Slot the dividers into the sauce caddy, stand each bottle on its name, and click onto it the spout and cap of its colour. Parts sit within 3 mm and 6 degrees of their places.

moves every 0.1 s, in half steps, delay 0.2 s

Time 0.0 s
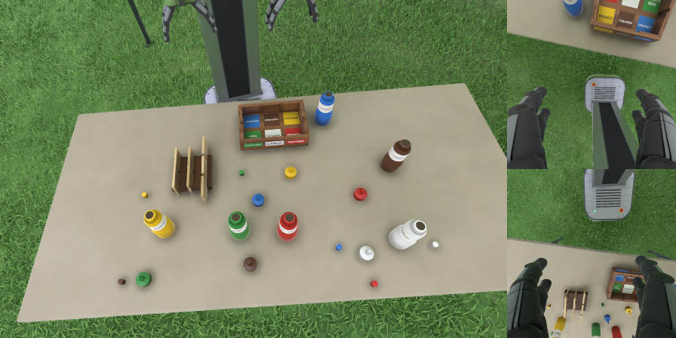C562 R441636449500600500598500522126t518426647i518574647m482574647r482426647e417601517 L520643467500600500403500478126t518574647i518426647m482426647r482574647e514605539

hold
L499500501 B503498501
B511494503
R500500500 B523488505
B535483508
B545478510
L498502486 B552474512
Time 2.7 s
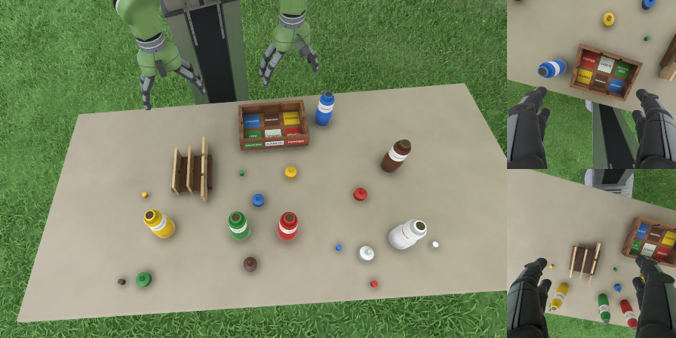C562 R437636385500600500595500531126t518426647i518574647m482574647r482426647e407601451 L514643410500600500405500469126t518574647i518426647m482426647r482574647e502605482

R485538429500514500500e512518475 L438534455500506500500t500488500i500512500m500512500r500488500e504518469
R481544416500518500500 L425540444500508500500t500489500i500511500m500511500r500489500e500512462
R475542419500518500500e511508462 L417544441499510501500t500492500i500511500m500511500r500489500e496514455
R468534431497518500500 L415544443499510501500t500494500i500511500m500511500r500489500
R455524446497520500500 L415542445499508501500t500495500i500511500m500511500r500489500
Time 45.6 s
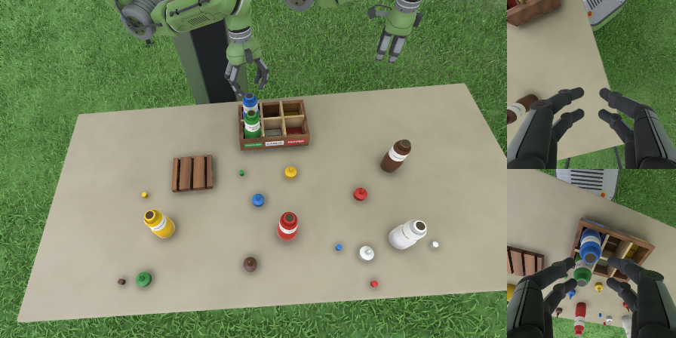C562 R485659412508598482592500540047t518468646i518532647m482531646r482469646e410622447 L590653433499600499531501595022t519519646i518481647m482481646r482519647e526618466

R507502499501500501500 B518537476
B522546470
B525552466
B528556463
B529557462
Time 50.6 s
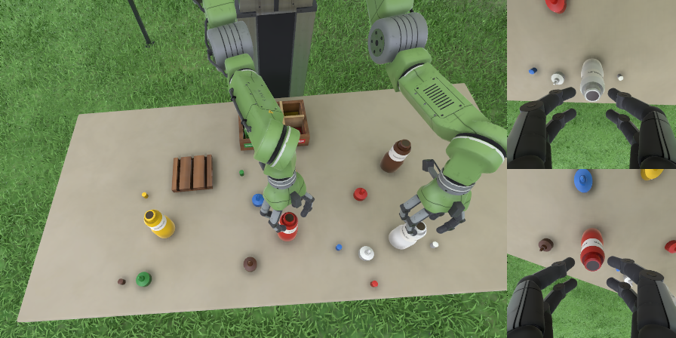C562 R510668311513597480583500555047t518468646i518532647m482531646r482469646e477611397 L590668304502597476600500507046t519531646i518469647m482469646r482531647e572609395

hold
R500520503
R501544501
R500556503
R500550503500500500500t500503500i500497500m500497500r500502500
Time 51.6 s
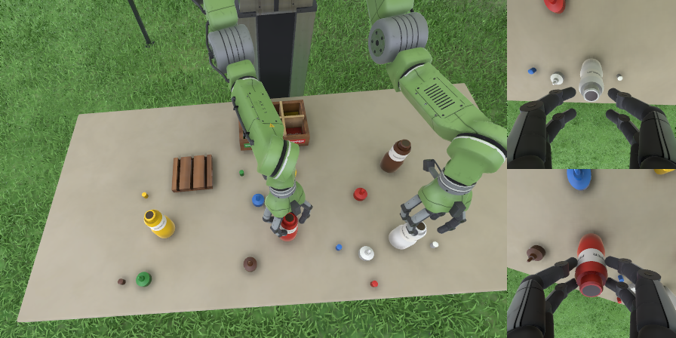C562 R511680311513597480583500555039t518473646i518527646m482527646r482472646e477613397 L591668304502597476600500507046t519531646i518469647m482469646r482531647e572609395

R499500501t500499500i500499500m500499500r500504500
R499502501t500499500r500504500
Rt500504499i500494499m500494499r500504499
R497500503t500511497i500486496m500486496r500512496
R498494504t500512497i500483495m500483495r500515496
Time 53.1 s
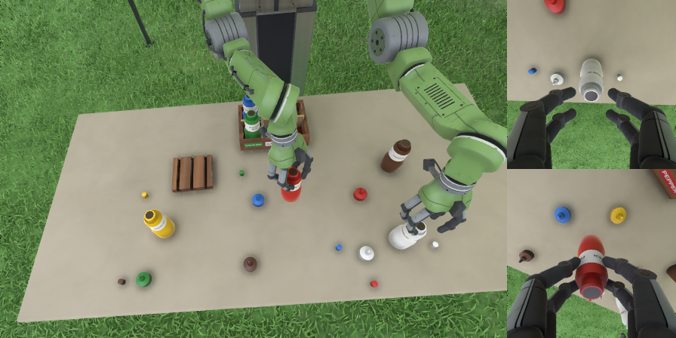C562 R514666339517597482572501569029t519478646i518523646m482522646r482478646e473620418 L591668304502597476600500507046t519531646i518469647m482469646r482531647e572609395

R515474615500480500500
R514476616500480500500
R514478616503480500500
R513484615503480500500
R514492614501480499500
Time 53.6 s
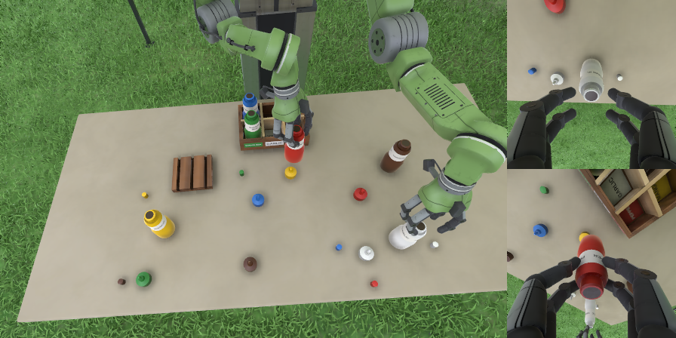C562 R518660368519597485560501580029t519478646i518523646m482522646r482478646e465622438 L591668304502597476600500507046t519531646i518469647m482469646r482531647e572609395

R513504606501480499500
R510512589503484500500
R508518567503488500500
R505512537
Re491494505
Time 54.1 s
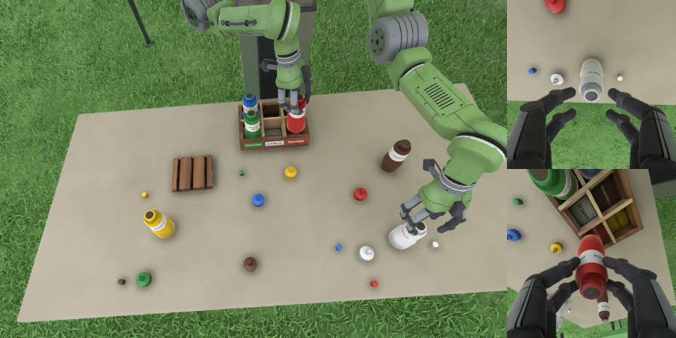C562 R521660394521597489546500589029t519478646i518523646m482522646r482478646e454621451 L591668304502597476600500507046t519531646i518469647m482469646r482531647e572609395

R500498503 Le501500499
hold
hold
hold
hold
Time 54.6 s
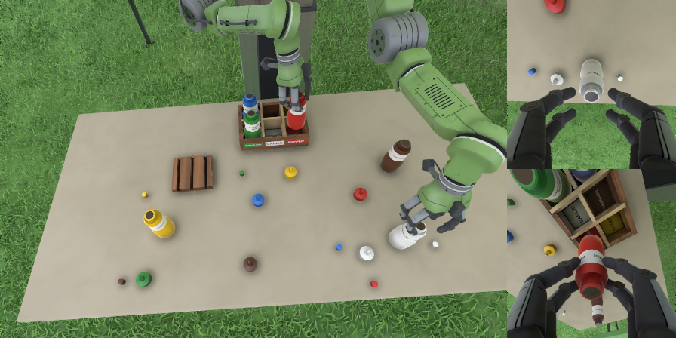C562 R521661397522597490545499589029t519478646i518523646m482522646r482478646e452621453 L591668304502597476600500507046t519531646i518469647m482469646r482531647e572609395

hold
R500500503
hold
R500498503
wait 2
R499510501500500503500 L498520504
R497522500500500506500i501478492m501480493r501519494 L498544504
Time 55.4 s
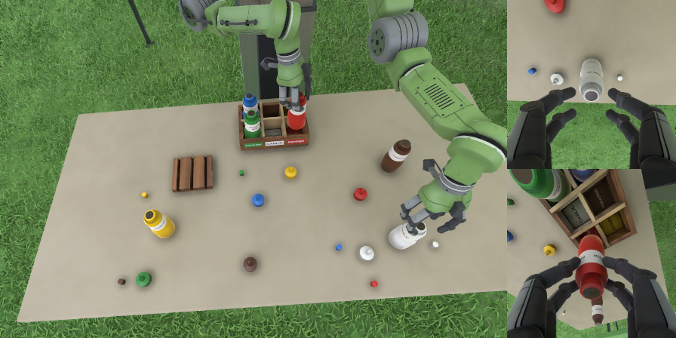C562 R521662397522597490545499589029t519478646i518523646m482522646r482478646e452621452 L591668304502597476600500507046t519531646i518469647m482469646r482531647e572609395

R497536500 L498558504
R499544501 L499550501t500498500i500503500m500503500r500497500
R499550501 L497534503t500496500i500505500m500505500r500495500
R500546503t499514495i501479492m501480492r501519493 L499514501t500496500i500505500r500495500
R498536504 L498504504t500496500i500505500m500505500r500495500
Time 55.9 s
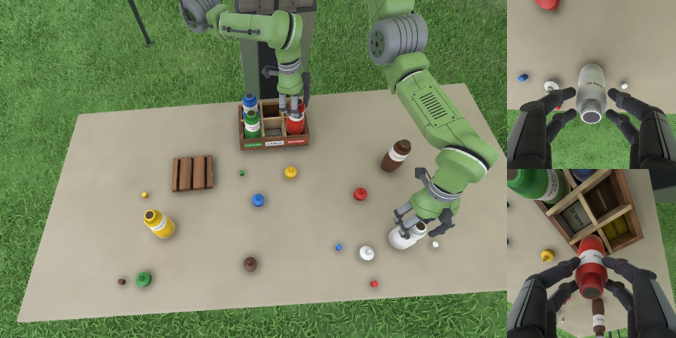C562 R521670396519598490545500589029t519478646i518523646m482522646r482478646e452623452 L591679304502597476600500507045t519531646i518470647m482470646r482530647e572610395

R497526503t499511497i501484495m501485495r501515495 Lt500496500i500505500m500505500r500495500
R499514501t500504499i500494499m500495499r500505499 L500500503t500496500i500505500m500505500r500495500
R499506501t501500500i500501500m500501500r500499500 Lt500496500i500505500m500499500r500499500
Rt500499500i500501500m500501500r500499500 L499502501t500498500i500504499m500504499r500495499
R499502501t500498500i500502500m500501500r500498500 Lt500493498i500513496m500513496r500487496
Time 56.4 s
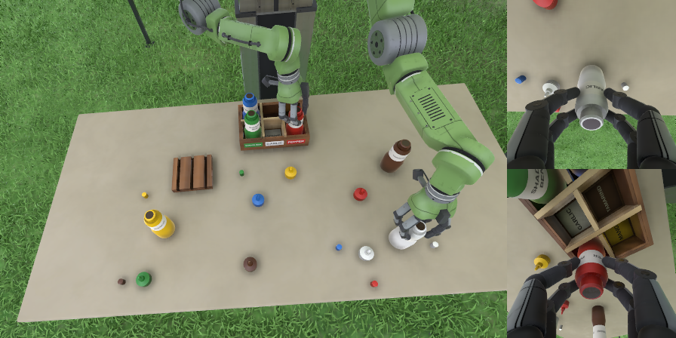C562 R521678396519598490545500589031t519477646i518523647m482523646r482477646e451625453 L591681304502597476600500507033t519525646i518475647m482475647r482525647e572610395

Rt500498500i500502500m500502500r500498500 L500500503t500488496i500520493m500521493r500480493
R500496503t500494500i500506500m500506500r500494500 L500494503t500486495i500522492m500522492r500477492
R500476503t500494500i500507500m500508500r500493500 L500482503
R500454503i500505500r500495500 L499468501
R500434503m500503500 L499458501r500478492
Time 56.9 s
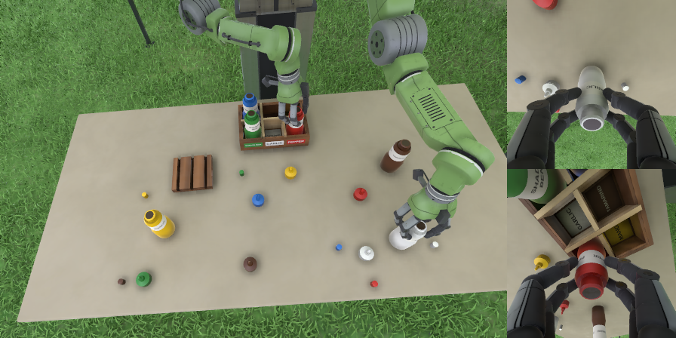C562 R521677397519598490545500589040t519472647i518528647m482527647r482473646e451625453 L591681305502597476600500507029t519523646i518478646m482478646r482524646e572610394

R498426504 L499462501
R497434503e512480492 L499474501
R499448501e510482493 Le502496496
R500472500
R500490503
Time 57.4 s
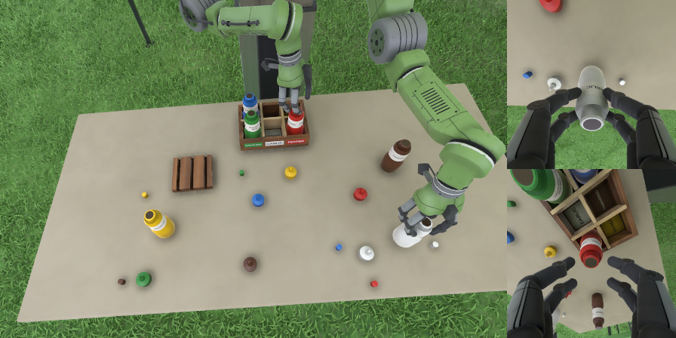C562 R521661397520598489545501589047t519469647i518532647m482532647r482469646e452622452 L591673305502597476600500507029t519523646i518478646m482478646r482524646e572609395

hold
L498496504
L498496504 B499500501
B495496510
R499500501 B486488527
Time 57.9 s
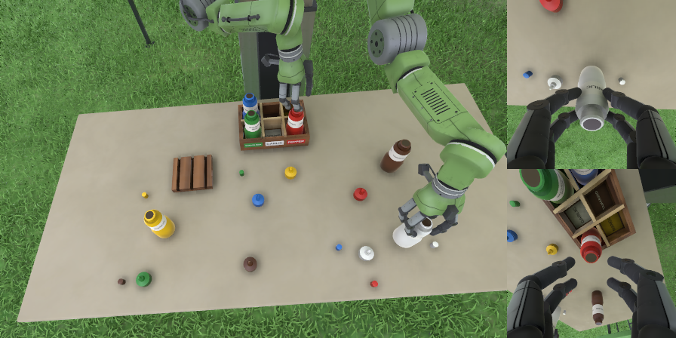C562 R521659397519598490545501589047t519469647i518532647m482532647r482469646e453620451 L591674304502597476600500507029t519523646i518478646m482478646r482524646e572610395

B477479546
B471472558
B468470563
B469472560
B475477550
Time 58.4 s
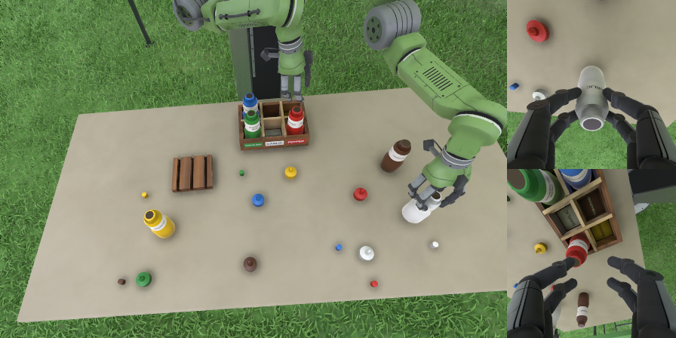C562 R522659408520598493532501595047t519469647i518532647m482532647r482469646e447620453 L603674326505597476598500520029t519523646i518478646m482478646r482524646e572610411

B484484533
B494493514
hold
hold
hold
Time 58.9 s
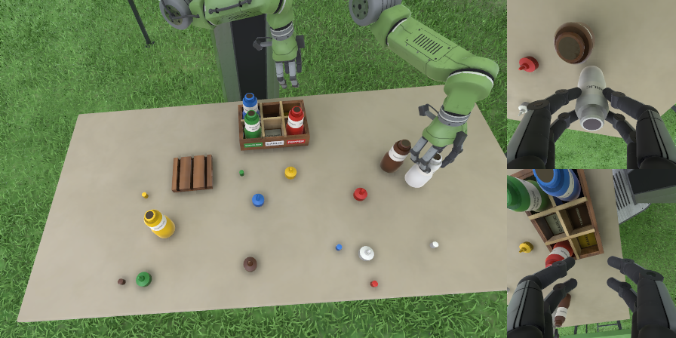C562 R518659419522597495520501598047t519469647i518532647m482532647r482469646e439620454 L609673348508597477595500532029t519523646i518478646m482478646r482524646e569610430

hold
Lm500519493
hold
hold
hold
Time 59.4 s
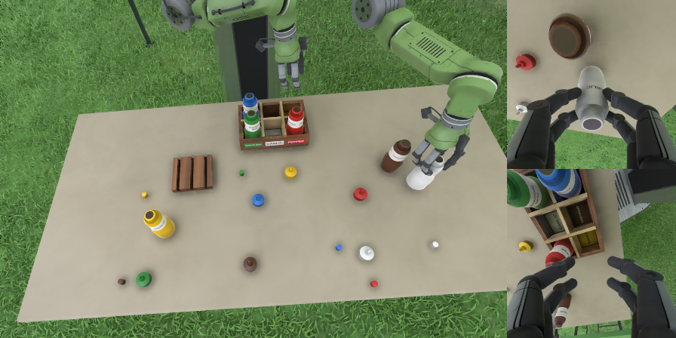C562 R519659418521598495520501598047t519469647i518532647m482532647r482469646e439620453 L610673347508597477595500532029t519523646i518478646m482478646r482524646e569610430

hold
R497500497 L496496501
R484500480500506500500 L476482498500506500500
R466504455500514500500 L451468494500512500500
R450506429499522499500 L428454491499520499500
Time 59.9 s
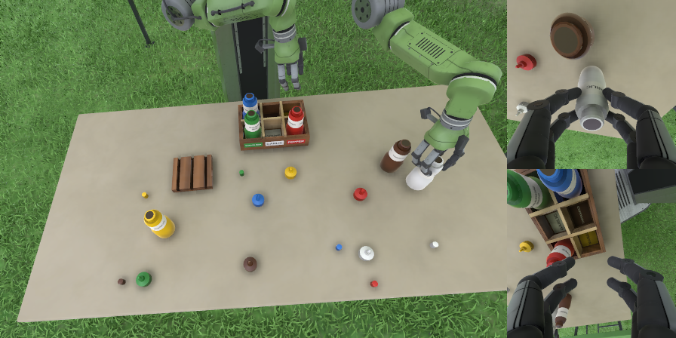C562 R519659417521598495520500598047t519469647i518532647m482532647r482469646e439620453 L610674347508597477595500532029t519523646i518478646m482478646r482524646e569610430

R440508411499526499500 L414448496500524500500
R436510401500528500500 L413440510500528500500
R436512398499530501500 L416440525500532500500
R438512399499530501500 L417442537501536501500
R437510402497528500500 L418448545501540501500
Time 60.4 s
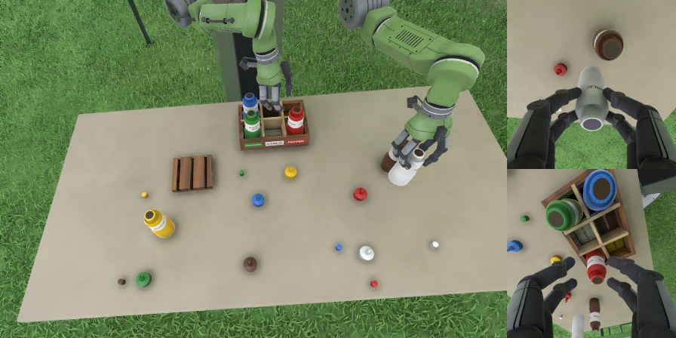C562 R506661396521597492540499592047t519469647i518532647m482532647r482469646e441620456 L590661347504597475599499512029t519523646i518478646m482478646r482524646e562613432

R436510401497528500500 L420456543501540501500
R435512402497528500500 L420462538501540501500
R430514403499530501500 L423464532501538501500
R427512406499530501500 L424468531501538501500
R420506413499530501500 L423474535501540501500
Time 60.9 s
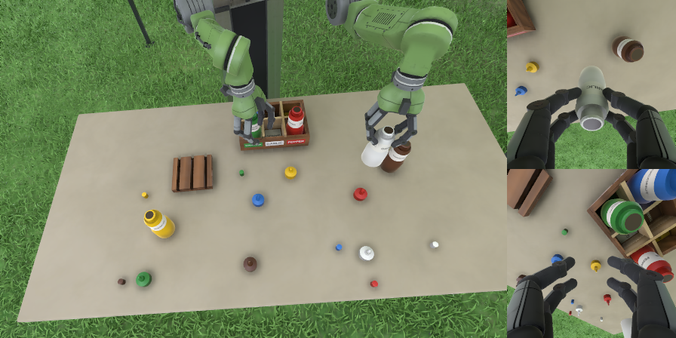C562 R489665370519597486562499579047t519469647i518532647m482532647r482469646e449622449 L570650356495597476598499478029t519523646i518478646m482478646r482524646e554616441

R412500421499532501500 L417478540500540500500
R404494431497532503500 L413486544500540500500
R400490435496532501500 L407492544501540501500
R398492439497532500500 L404500541501540501500
R397492441499534501500 L403506537501540501500
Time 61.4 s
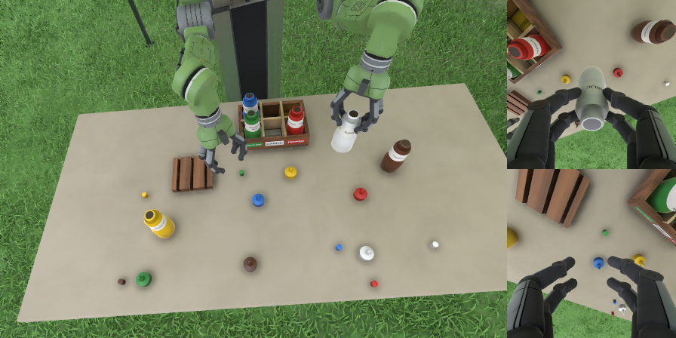C562 R467666349514597482581500559047t519469647i518532647m482532647r482469646e450622437 L549645365488597479585499447029t519523646i518478646m482478646r482524646e547616448

R397494441499534501500 L404514536501540501500
R397494441499534501500 L406516534500538500500
R398498442499534501500 L410522536500538500500
R401498442499532501500 L414524537501538501500t499487495i501520492m501519493r501477491
R408504438499532501500 L423530540501538501500i501520492m501519493r501477491
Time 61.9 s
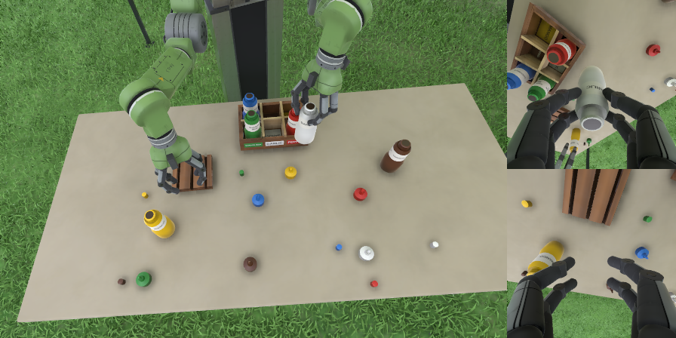C562 R440665333508597478594499533047t519469647i518532647m482532647r482469646e446620424 L523648375482597485561499421029t519523646i518478646m482478646r482524646e541618454

R418508434499530501500 L431534543501536501500i501520493m501519494r501478492
R441514438499524501500 L449538554499534501500i501520492m501519493r501478492
R465514448499516501500 L464538561499530501500i501520492m501519493r501478492
R487508471499510501500 L481534565501524501500i501521492m501519493r501478492
L494524558501516501500i501521492m501519493r501478492
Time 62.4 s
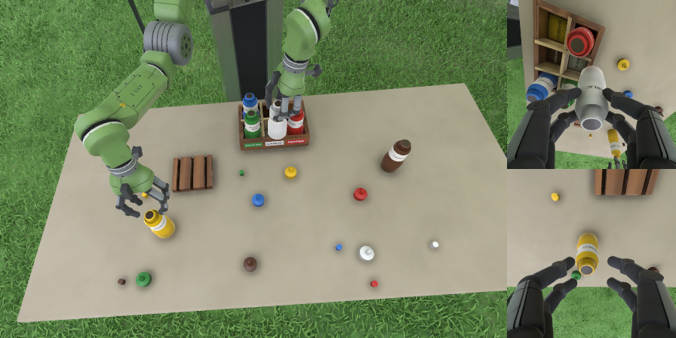C562 R419668317503597477600499509047t519469647i518532647m482532647r482469646e438615407 L506657386478597492533499406029t519523646i518478646m482477646r482523646e538621460

L500512538i501521492m501519493r501478492
Li501520492m501519493r501478492
Li501521492m501519493r501478492
L501498499500500500500i501521492m501519493r501478492
Li501521492m501519493r501478492
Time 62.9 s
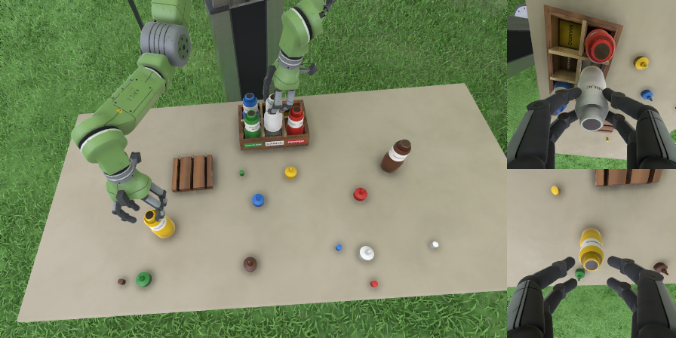C562 R418668315502597476600500506047t519469647i518532647m482532647r482469646e437613404 L504662395476597494524500403029t519523646i518478646m482477646r482523646e539624470

Li501520492m501519493r501478492
Li501520492m501519493r501478492
R504494504 Li501521492m501519493r501478492
Li501521492m501519493r501478492
Li501521492m501519493r501478492
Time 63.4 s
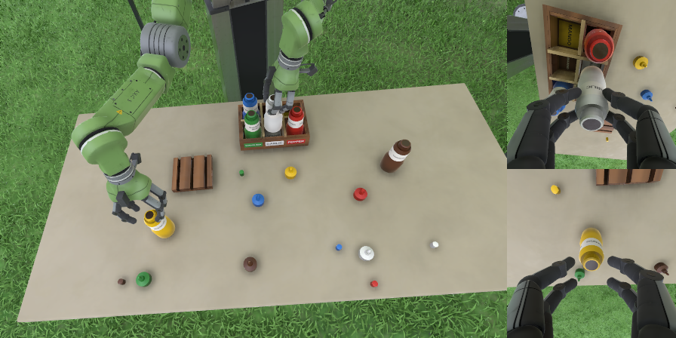C562 R418668314502597476600500506047t519469647i518532647m482532647r482469646e437613404 L504662395477597494524500403029t519523646i518478646m482477646r482523646e539624469

Li501521492m501519493r501478492
Li501521492m501519493r501478492
R500510503 L501504504i501521492m501519493r501478492
R500532506 L500514508500500497500i501521492m501519493r501478492
R500550506499500501500 L500528508i501520492m501519493r501478492
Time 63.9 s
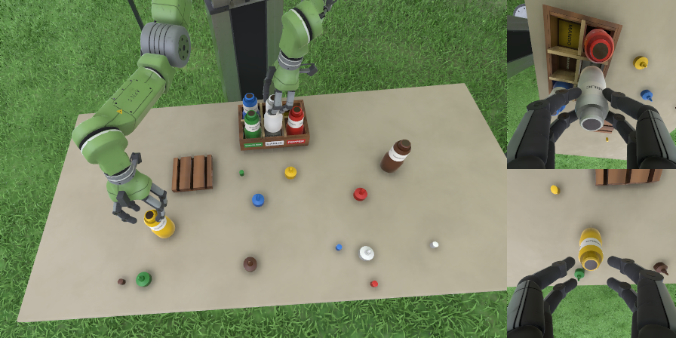C562 R419668314502597476600500506047t519469647i518532647m482532647r482469646e437613404 L504662395477597494524500403029t519523646i518478646m482477646r482523646e539624469

R500552503 L498540504i501521492m501519493r501478492
R501540501t500505500i500495500m500495500r500505500 L500548503i501521492m501519493r501478492
R501522501 L500550503i501521492m501519493r501478492
R500508503i500495500m500495500 L503544503i501521492m501519493r501478492
R501502504t499505500i500495500m500495500r500505500 L501532504i501521492m501519493r501478492
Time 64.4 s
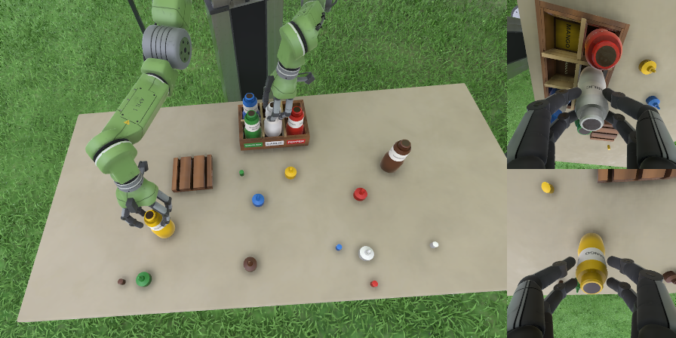C562 R418680314501597476600500506043t519471647i518530647m482530647r482471646e437615405 L503671396478597495524500403029t519523646i518478646m482477646r482523646e540626471

Rt499505500i500495500m500495500r500504500 L501520504t500493498i501511497m501510497r501489497
R503500503t500505500i500495500m500495500r500504500 L500510503t500499500i500501500m500501500r500499500
Rt500501500i500498500m500499500r500501500 L501504501t500501500i500499500m500499500r500501500
R501502501t500506498i500490497m500491497r500509497 Lt500502500i500499500m500499500r500502500
Rt500512496i500482494m500483494r500517494 Lt500502500i500499500m500498500r500502500
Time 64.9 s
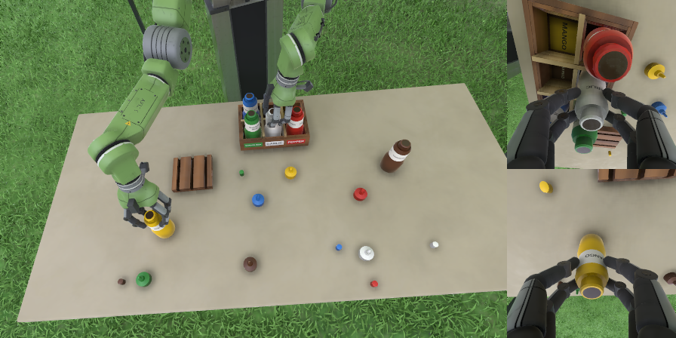C562 R418681315501597475600500506034t518476647i518525647m482525647r482476647e437616405 L503678396478597494524500403031t519523646i518476646m482476646r482524647e540627472

R500498503t500516494i500477492m500478492r500522492 L501502501t500503500i500498500m500498500r500502500
R504486504 L501486501t500507500i500493500m500494500r500506500
R513468507500498500500t500512496i500482494m500483495r500517495 L501462501i500492500m500493500r500505500
R531448515500496500500t500510497i500485495m500486496r500515496 L504444504t500504500i500494500m500495500
R553438527500494500500t500512496i500482494m500484495r500517495 L508440506500498500500i500498500m500498500
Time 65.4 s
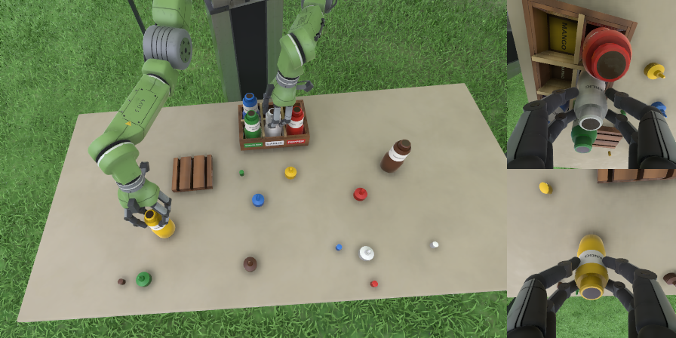C562 R419680315501597476600500506030t519477646i518523646m482523646r482477646e437616405 L503677395478597495524500403041t519529646i518472647m482472646r482529647e540627472

R575442539500494500500t499514495i500480493m500481493r500520493 L518446505500496500500
R591446546500492500500i500479492m500480493r500521492 L530454499500494500500
R599454552500492500500 L548466490500490500500
R600460556500492500500 L571474479500488500500
R602466561501492499500 L590482470500488500500
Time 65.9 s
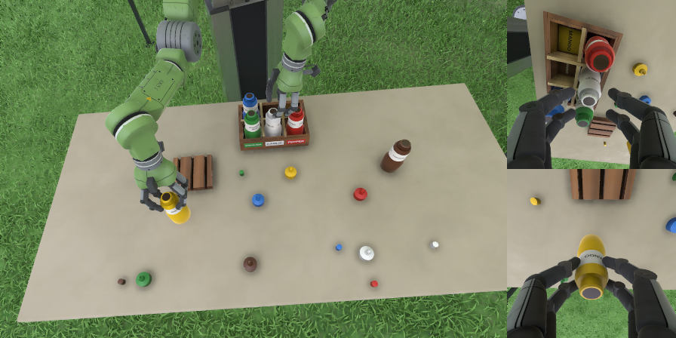C562 R435667323502597476599501512030t519477646i518523646m482523646r482477646e443618413 L508663395478597493527500404047t519531646i518468647m482468646r482531647e540625471

R600468565501492499500 L601488467500486500500
R599468566500492500500e521498551 L607492465500484500500e506498486
R596468569500492500500e512496530 L608494463500484500500e518488467
R593468572500492497500 L610496462501484499500
R589468576500494497500 L610498462500484497500
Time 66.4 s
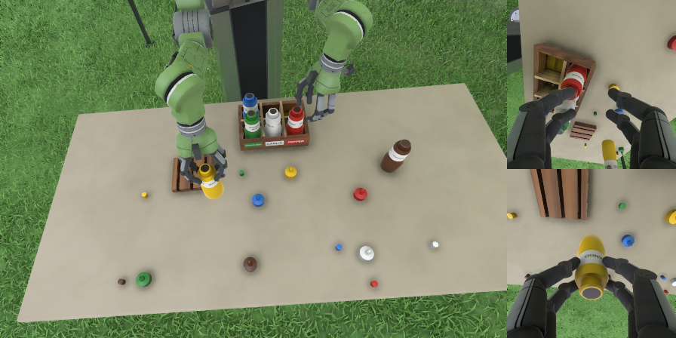C562 R461659339503597476598501518030t519477646i518523646m482523646r482477646e451620426 L532660387478597491539500408047t519531646i518468647m482468646r482531647e543623467

R583464581501494499500 L608500463499484499500
R574458587501492499500 L608502466499482499500
R565456592501492499500 L608502466499482499500
R560456598500494500500 L610504468499482499500
R555458602500494500500 L608506466499484499500
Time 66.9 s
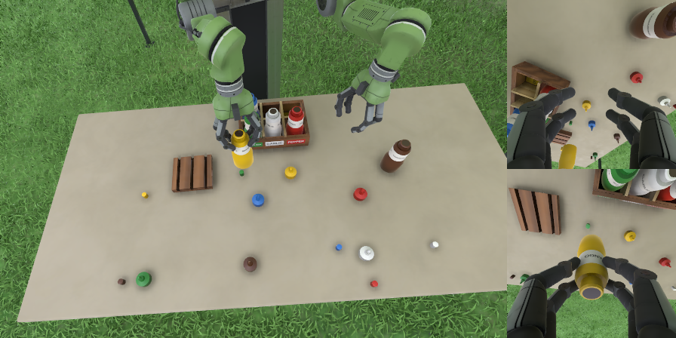C562 R482650359505597476597501524030t519477646i518523646m482523646r482477646e452620439 L561660377479597488552501415047t519531646i518468647m482468646r482531647e550619456

R551462603501494499500 L608508466499484499500
R551468603501494499500 L601512467499484499500
R551474606503492500500e469476532 L588520471499484499500e527492477
R551482606503492500500 L567526478499488499500e536492471
R550490605501494499500 L547530483499492499500e525494479
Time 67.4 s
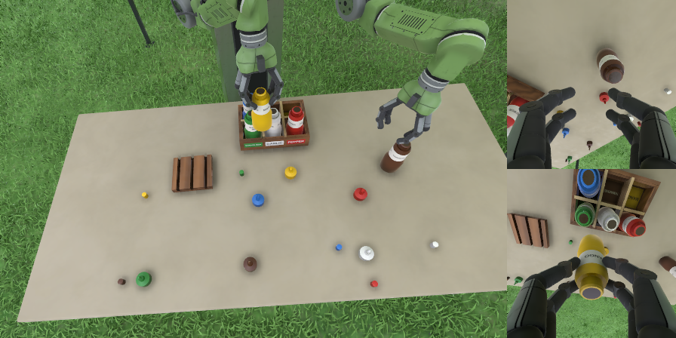C562 R496640384507597475596501529030t519477646i518523646m482523646r482477646e448617450 L588663368480597485564501423047t519531646i518468647m482468646r482531647e562615445

R546500595501494499500 L527524491499494499500e514498489
R539510579501494499500 L509512497e503500497
R535524563501494499500
R534542553
R537564542503494500500
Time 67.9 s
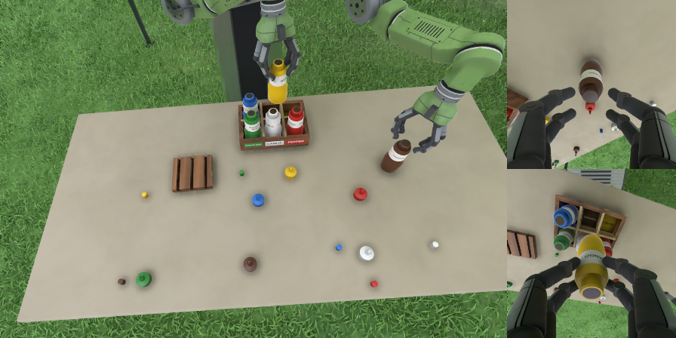C562 R507640407508597476594501534030t519477646i518523646m482523646r482477646e441615453 L597668365482597483568500427047t519531646i518468647m482468646r482531647e568613440

R544580532501494499500
R545580521501494499500
R538566508500494500500
R524544499
R510520499 L499498501
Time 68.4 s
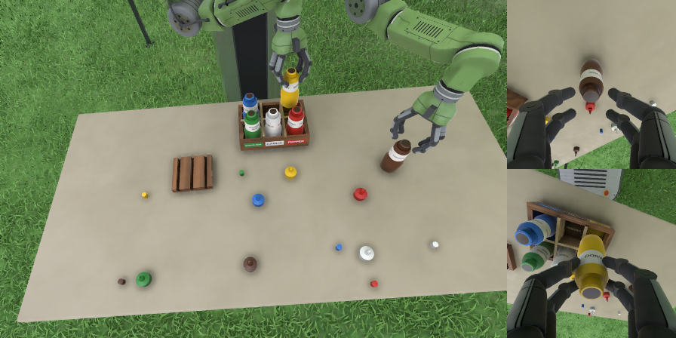C562 R518658416509597477592501538030t519477646i518523646m482523646r482477646e443624451 L597668365482597483568500427047t519531646i518468647m482468646r482531647e567613440

R500502500500500497500
hold
hold
hold
hold
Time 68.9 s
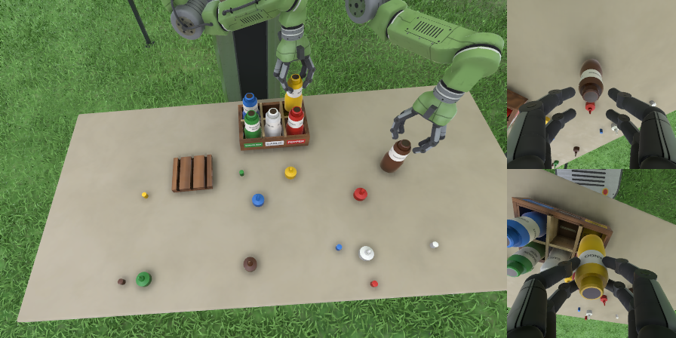C562 R520662415509597477592500539030t519477646i518523646m482523646r482477646e444626450 L597668365482597483568500427047t519531646i518468647m482468646r482531647e568613440

R496500501 L497498503
hold
R496498501
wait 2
R501516499501500501500 L499522501
R503536497504500502500 L499544501501500499500
